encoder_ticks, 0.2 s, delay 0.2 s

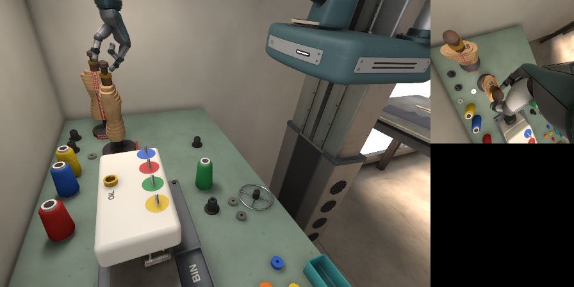R joints 23 42 95 43 126, 579 -202 310, 52 31 -80, -69 -41 -60, 22, tips 15 21 124, 15 73 126, 7 44 67. Torso joints 867. Base. Camera 465 510 478, -27 -79 -54, -96 28 7
2311,2526,3126,2543,3486,22,15,21,124,15,73,126,7,44,67,867,0,0,2048

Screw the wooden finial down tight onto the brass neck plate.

2333,2572,3036,2584,2870,22,16,21,124,15,73,126,7,44,73,867,0,0,2048
